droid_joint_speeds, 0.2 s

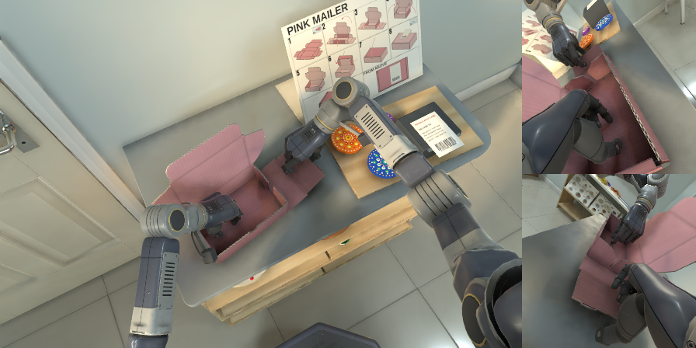R joints 27 57 -43 41 81 -93 -95, 564 -184 20, -1 16 -99, -8 98 16, 29, tips 16 17 107, 16 77 107, 6 43 74, -10 40 66, -21 39 60. L joints 29 46 -61 76 66 -75 -48, 510 52 16, 0 1 -100, -21 98 1, 19, tips 16 -20 123, 16 -64 124, 6 -43 72, -10 -41 64, -21 -39 58. Torso joints 550. Base. Camera 166 83 915, 43 -17 -89, -46 -88 -6

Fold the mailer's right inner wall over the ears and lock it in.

[0.01, 0.01, -0.07, 0.37, -0.15, -0.02, 0.36, 0.70, 0.000, 0.000, 0.000, 0.000, 0.000, 0.000, 0.000, 0.000, 0.000, 0.000, 0.000, 0.000, 0.000, 0.000, 0.000, 0.00, 0.00, 0.00, 0.00, 0.00, 0.00, 0.00, 0.78, 0.000, 0.000, 0.000, 0.000, 0.000, 0.000, 0.000, 0.000, 0.000, 0.000, 0.000, 0.000, 0.000, 0.000, 0.000, 0.000, 0.000, 0.000, 0.00]
